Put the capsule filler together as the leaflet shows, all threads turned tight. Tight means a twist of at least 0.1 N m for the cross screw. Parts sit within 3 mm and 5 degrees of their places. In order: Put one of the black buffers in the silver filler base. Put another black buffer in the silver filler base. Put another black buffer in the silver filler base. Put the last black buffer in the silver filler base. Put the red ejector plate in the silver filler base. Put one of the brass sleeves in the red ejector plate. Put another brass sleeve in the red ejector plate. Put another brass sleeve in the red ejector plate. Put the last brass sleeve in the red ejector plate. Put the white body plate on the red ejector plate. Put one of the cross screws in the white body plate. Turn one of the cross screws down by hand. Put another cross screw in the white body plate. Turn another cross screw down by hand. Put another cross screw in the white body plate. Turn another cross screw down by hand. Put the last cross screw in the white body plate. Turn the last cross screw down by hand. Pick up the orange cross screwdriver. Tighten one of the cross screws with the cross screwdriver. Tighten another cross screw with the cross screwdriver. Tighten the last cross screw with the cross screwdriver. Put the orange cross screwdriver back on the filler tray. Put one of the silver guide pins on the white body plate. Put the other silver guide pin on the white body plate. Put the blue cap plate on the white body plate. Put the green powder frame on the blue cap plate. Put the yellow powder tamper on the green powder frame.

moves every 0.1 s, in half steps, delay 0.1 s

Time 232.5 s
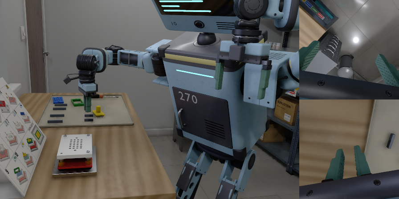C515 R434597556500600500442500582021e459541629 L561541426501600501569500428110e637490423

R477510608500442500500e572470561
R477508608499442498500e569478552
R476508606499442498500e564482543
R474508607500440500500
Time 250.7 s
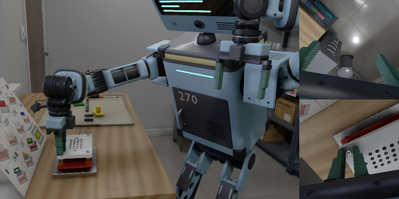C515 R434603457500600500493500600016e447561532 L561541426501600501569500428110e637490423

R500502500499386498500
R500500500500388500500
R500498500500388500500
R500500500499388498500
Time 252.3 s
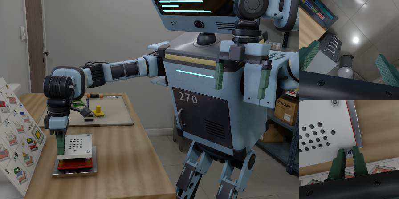C515 R434603457501600500538500407016e445553533 L561541426501600501569500428110e637490423

R500498500500388500500
R500500500500386500500
R500500500499394498500
R500500500499434498500
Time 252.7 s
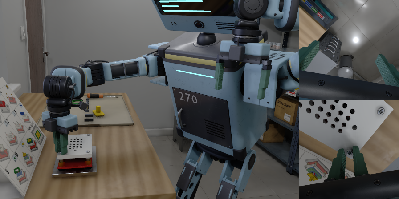C515 R434603457501600500593499464016e445552533 L561541426501600501569500428110e637490423

R500500500500476500500
R500500500
hold
R500500500500508500485
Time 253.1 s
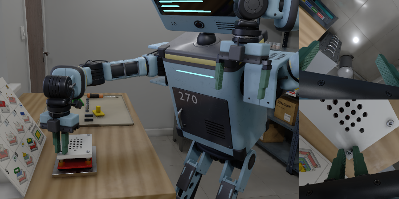C515 R434603457501600500597499474016e445551533 L561541426501600501569500428110e637490423

R500500500500546500500
R500500500501588502500
R498500501501610502500
R498500501501614502500
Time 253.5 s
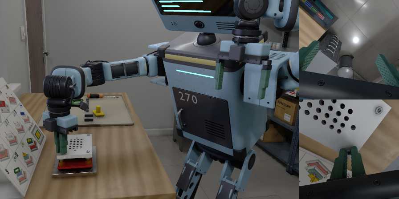C515 R434603457500600500577500436010e445552533 L561541426501600501569500428110e637490423

R498500501500614500500
R498500501501614502500
R498500501501614502500e503512501
R498500501501612502500
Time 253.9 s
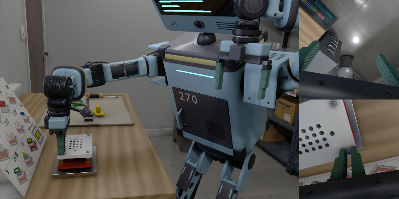C515 R434603457501600500493500400010e445554533 L561541426501600501569500428110e637490423

R497500502501612502500
R498500504501614502500
R498500504501614502500
R498500504503614501500
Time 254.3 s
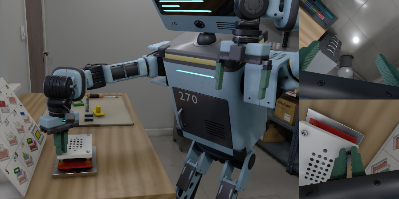C515 R434603456500600500421500438010e445556533 L561541426501600501569500428110e637490423

R499500503503612501500
R499500503503612501500
R499500503501614502500
R500498504501614502500
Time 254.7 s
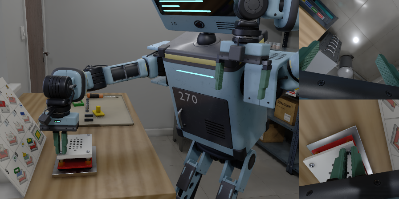C515 R434603456500600500400500507010e446557532 L561541426501600501569500428110e637490423

R500498504502614499500
R500498504502612499500
R500498504503612501500
R502498503503614501500e507516496
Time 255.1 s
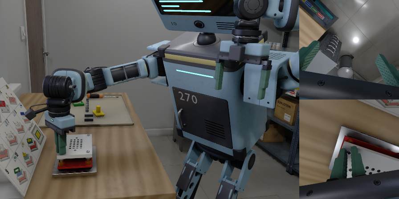C515 R434603457501600499438501579010e446559532 L561541426501600501569500428110e637490423

R502498503503614501500
R501498502503612501500
R501498502502612499500
R501498502500614500500
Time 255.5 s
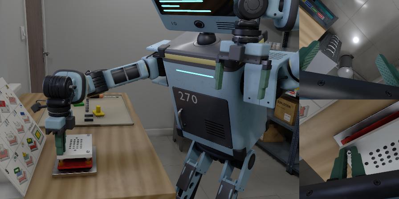C515 R434603457501600500527500596009e448562531 L561541426501600501569500428110e637490423

R501498502501614502500
R501498502501612502500
R501498502500612500500
R500498500500598500510
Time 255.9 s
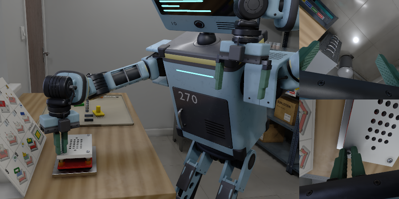C515 R434603457500600500590500544009e449565531 L561541426501600501569500428110e637490423

R500498500500520500507
R500498500500436500500
R500500500500396500500
R500502500499388498500
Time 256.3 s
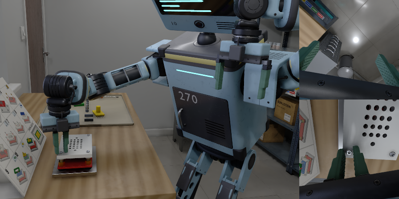C515 R434603457500600500577500564016e448564531 L561541426501600501569500428110e637490423

R500500500499386498500
R500500500500386500500
R500500500500386500500
R500500500500388500500
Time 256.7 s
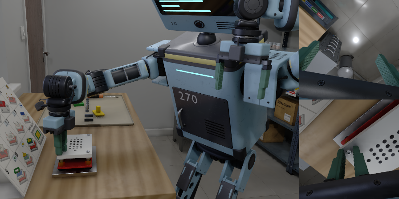C515 R434603457500600500503500600016e447561532 L561541426501600501569500428110e637490423

R500500500500388500500
R501500502499386498500
R500500500499386498500
R500500500499388498500
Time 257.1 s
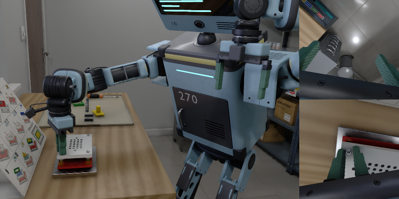C515 R434603457501600500436500577016e446559532 L561541426501600501569500428110e637490423

R500500500500388500500
R500500500498386501500
R500498500499386498500
R500500500499388498500
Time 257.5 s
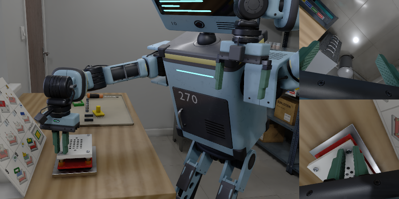C515 R434603457500600500400500493016e446556533 L561541426501600501569500428110e637490423

R500500500499388498500
R500500500500386500500
R500500500500388500500
R500500500499388498500
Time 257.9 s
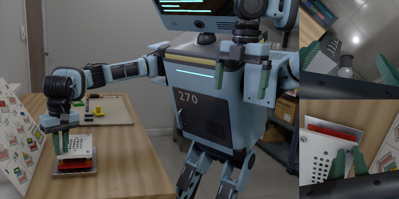C515 R434603457500600500438500421016e445554533 L561541426501600501569500428110e637490423

R500500500499388498500
R500500500499386498500
R500500500500386500500
R500500500500388500500
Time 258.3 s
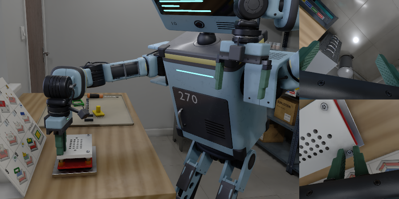C515 R434603457501600500507500400016e445553533 L561541426501600501569500428110e637490423

R500498500499388498500
R498500501499388498500
R498500501499386498500
R500500500500394500500
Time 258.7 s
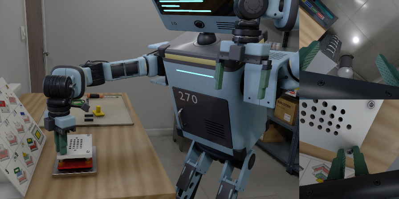C515 R434603457501600500585499447016e445552533 L561541426501600501569500428110e637490423

R500500500500434500500
R502500499500476500500
R500500500
hold
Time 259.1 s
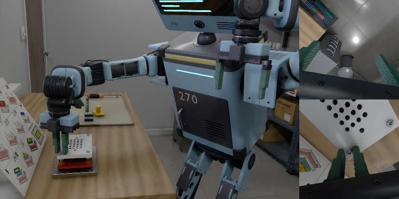C515 R434603457501600500597500474016e445551533 L561541426501600501569500428110e637490423

R500500500500508500484
R500500500500546500500
R500500500500588500500
R498500501501610502500
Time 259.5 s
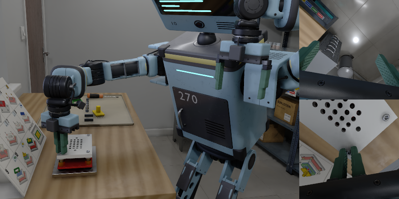C515 R434603457501600500588499453009e445551533 L561541426501600501569500428110e637490423

R498500501501614502500
R498500501501614502500
R498500501501612502500e502514499
R498500501501612502500
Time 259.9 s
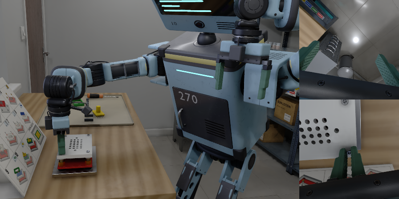C515 R434603457500600500514500401009e445553533 L561541426501600501569500428110e637490423

R497500502501614502500
R497500502501614502500
R498500504503614501500
R498500504502614499500
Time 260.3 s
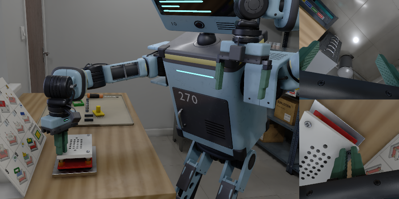C515 R434603456500600500444500417009e445555533 L561541426501600501569500428110e637490423

R498500504503614501500
R498500504503612501500
R498500504503612501500
R499500505503614501500
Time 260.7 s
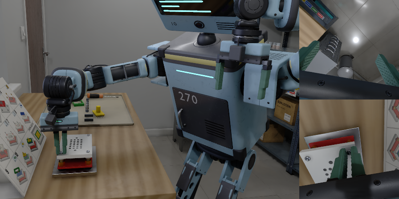C515 R434603456501600500400501496009e446557532 L561541426501600501569500428110e637490423

R500500504503614501500
R500500504503612501500
R500498504503612501500
R500498504503614501500
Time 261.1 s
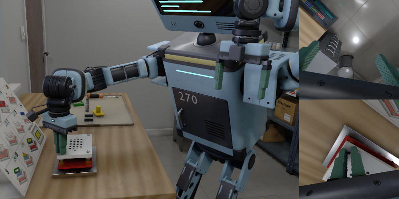C515 R434603456500600500423501564009e446558532 L561541426501600501569500428110e637490422

R502498503502614499500
R502498503500612500500
R502498503501612502500
R502498503502614499500e509516495
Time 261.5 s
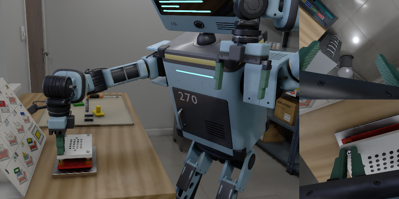C515 R433603457500600500507500600009e447561532 L561541426501600501569500428110e637490423

R501498502502614499500
R501498502502614499500
R501498502500612500500
R501498502500612500500
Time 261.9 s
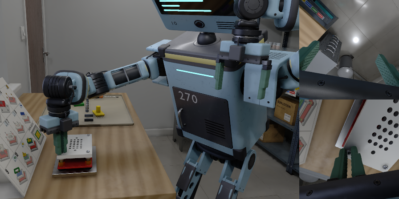C515 R434603457500600500579500561009e448564531 L561541426501600501569500428110e637490423

R500498500503604501511
R500498500503568501500
R500498500500526500500
hold
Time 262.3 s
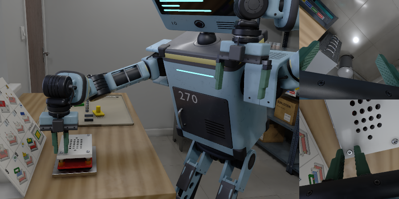C515 R434603457500600500599500515020e449565530 L561541426501600501569500428110e637489423

hold
hold
R500484500
R499464503500498500500
R495442515500492500500
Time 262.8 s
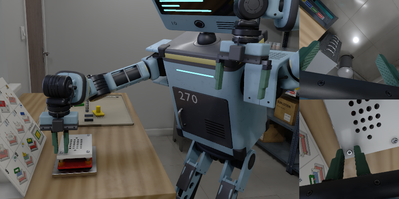C515 R434600457501600500599499515020e449564530 L561541426501600501569500428110e637490423

R489436532500484500504
R482444551500466500500e465458550
R478464567500450500500e456448574
R472478580500442500500e456448590
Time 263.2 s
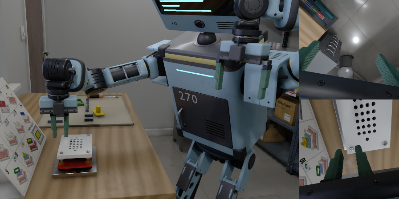C515 R431588465500600500594500534024e442555540 L561541426501600501569500428110e637490422

R470486586499440498505e464450595
R471488588501440497500e473452594
R471486588501440497503e483466588
R471488588500440500500
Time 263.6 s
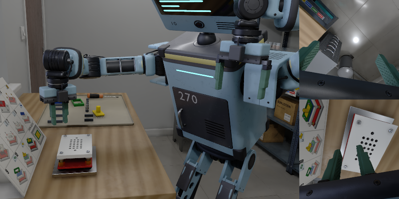C515 R425585484500600500570500571032e436546560 L561541426501600501569500428110e637490423

R469488584500440500503
R470488581502440499500
R467486576500440500503
R465486570500440500500
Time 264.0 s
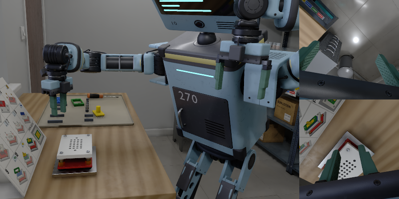C515 R419583500500600500538500592035e436545573 L561541426501600501569500428110e637490423

R464488564499440498503
R461488559499438498500
R458490554500438500500
R452488548500440500500
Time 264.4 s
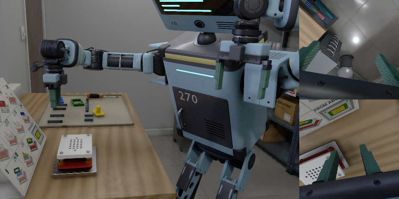C515 R410580515501600500488501599041e437544586 L561541426501600501569500428110e637490423

R446488542500440500505
R436486537500440500500
R430486531500440500503
R427488519500442500500
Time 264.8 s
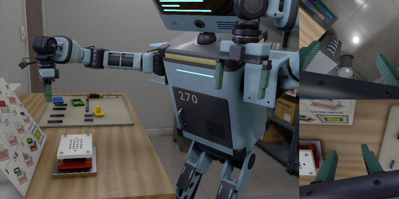C515 R398577524501600500447501585049e437542587 L561541426501600501569500428110e637490423

R430490508501446502500
R443492499501458502500
R462494495499472503500
R481496495
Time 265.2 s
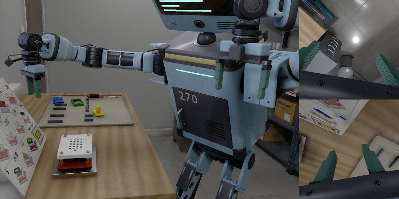C515 R385575526501600500421501561049e436540579 L561541426501600501569500428110e637489423

R493498500500496500500
hold
hold
B500500499
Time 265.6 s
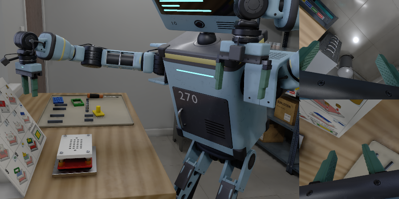C515 R383574526501600500419501558049e436540578 L561541426501600501569500428110e637489423

B499497491
B497492476
R499502503 B494487459
B492482446
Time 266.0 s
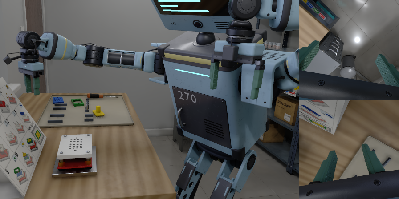C515 R382574536501600500421500562049e437540583 L556541428500600501566500425110e633490422

B490479437
B490478432
B490479433
B491481439
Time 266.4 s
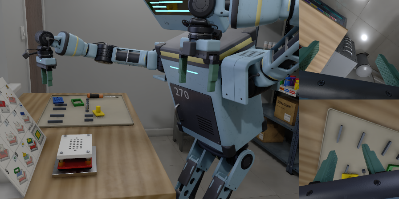C515 R384575588501600500437501577049e448540624 L530541445501600500548500412110e603489422

B492485450
B495489465
B498494482
B500497490
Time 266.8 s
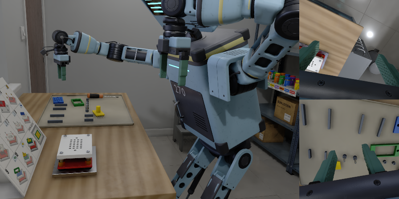C515 R390575614501600499445501584049e457540642 L519540456501600500538500408110e590489425

B500495483
B499489466
B499482450
B499478439
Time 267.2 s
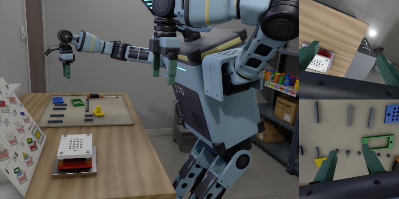C515 R395574633501600500453500589049e465540657 L509541464501600501530500404110e575490427

B498476433
B498476432
B498477437
B499481446
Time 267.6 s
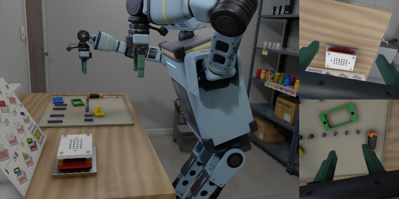C515 R409575672501600500470501595049e480540679 L492541485501600500512500401110e554489435

B499486459
B499492476
hold
hold
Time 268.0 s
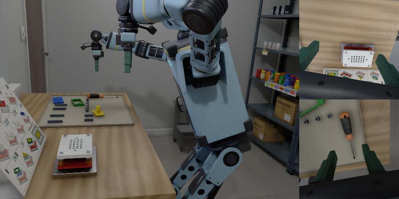C515 R421575693500600499480501598049e495540696 L484541499501600500502500400110e537489445

hold
hold
hold
hold
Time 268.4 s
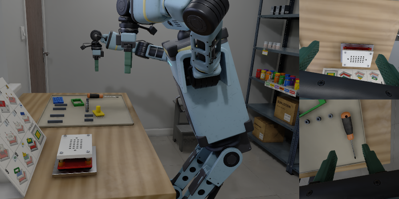C515 R420575692501600499480501598049e495540695 L484541498501600500502500400110e538490444

hold
hold
hold
R501518502
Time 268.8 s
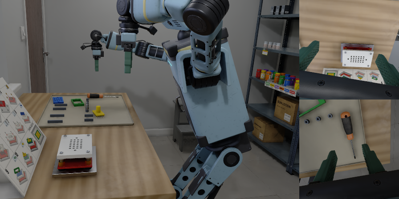C515 R421575692501600500480501598049e495540695 L484541498501600500502500400110e538490444

R501538502
R503566505
R502586508
R502598508500502500500
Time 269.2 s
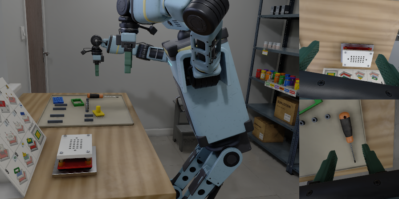C515 R421588693501600500480501598049e497545697 L484541498501600500502500400110e538490444

R501594506
R502574503
R502548503
R501522502
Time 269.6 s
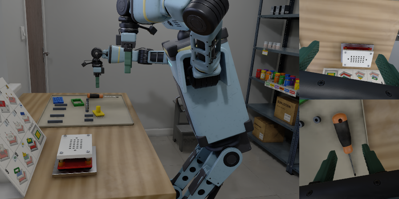C515 R421603694501600500481501598049e498551697 L484541498501600500502500400110e538490444

hold
R500500500
hold
R499506498
R495526489
R493550481
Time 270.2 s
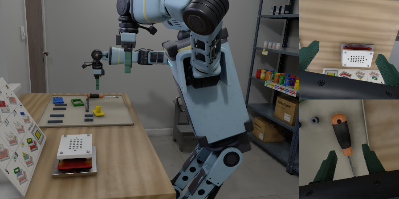C515 R421605694501600500481500598049e498553697 L484541498501600500502500400110e538489444

R495564484
R499564494
R500544500
R500522500
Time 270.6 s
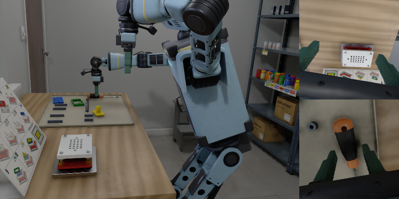C515 R420617692501600500481501598049e497557695 L484541498501600500502500400110e538490444

R500508500
hold
hold
R500500500500500500466
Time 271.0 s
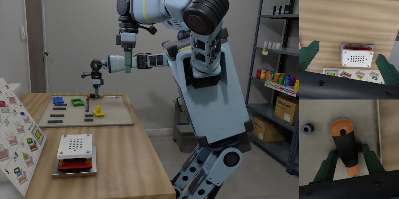C515 R420620692501600500481500598049e497558695 L484541498501600500502500400110e538489444

hold
hold
hold
hold
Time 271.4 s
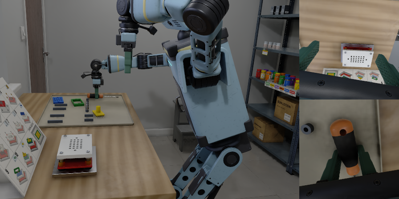C515 R420620692501600500481500598032e497558695 L484541498501600500502500400110e538490444

hold
R500482500 L494486501
R501462497 L487472501500496500500
R502436485498498501500 L485476502504480500500
R507424465497494499500 L487490501507462500495
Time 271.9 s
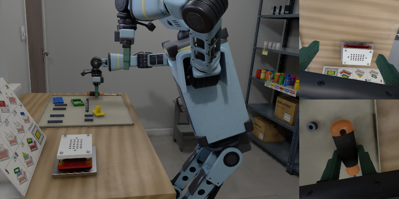C515 R420613690500600499480501598032e497555696 L482537499501600501508501400110e537488446

R512430434493486500500 L488498500509450499500
R517448408487478498500 L489500502511442498493
R520464394486474499500 L490502503511440495500
R522472390485474502500e496494498 L490500503511440495497
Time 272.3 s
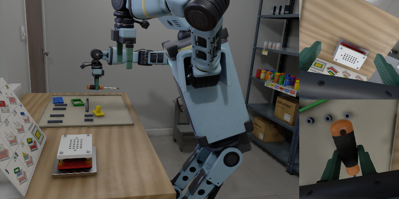C515 R423601676501600493469506595032e498553697 L480537499501600508542507410103e538487446

R523476388485474502500 L492500502510442494500
R523474388485474502500 L492502502510442494500
R523476388485474502500 L490504503509440492500
R521476389486474504500 L488502503511440491495
